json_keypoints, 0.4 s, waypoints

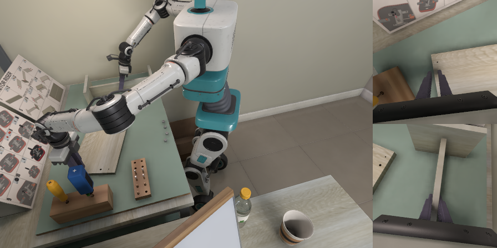R 596 -104 799, 30 17 -94, 50 -87 0, 16. L 467 496 821, 1 -1 -100, 26 -97 1, 20. Base. Camera -105 863 1534, 20 -69 -69, -97 -25 -4
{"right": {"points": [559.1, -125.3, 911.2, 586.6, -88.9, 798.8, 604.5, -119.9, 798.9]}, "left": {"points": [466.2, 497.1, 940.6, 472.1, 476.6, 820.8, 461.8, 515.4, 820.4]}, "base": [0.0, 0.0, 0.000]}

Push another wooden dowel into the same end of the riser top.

{"right": {"points": [560.5, -125.1, 910.5, 591.2, -95.2, 798.0, 601.2, -112.5, 797.9]}, "left": {"points": [431.7, 496.3, 1002.7, 437.2, 475.4, 882.8, 426.2, 517.0, 882.7]}, "base": [-0.1, 0.0, 0.000]}
